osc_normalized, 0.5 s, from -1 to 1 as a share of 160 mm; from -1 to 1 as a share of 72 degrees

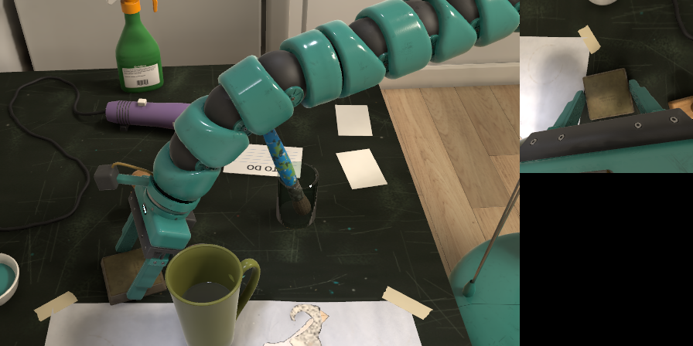R 857 -458 772, 43 -25 -87, -49 -87 0, 75. Camera 1157 37 1457, -55 -48 -68, -66 75 0

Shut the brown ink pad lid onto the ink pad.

[-0.002, 0.001, 0.041, 0.000, 0.000, 0.000, -0.20]
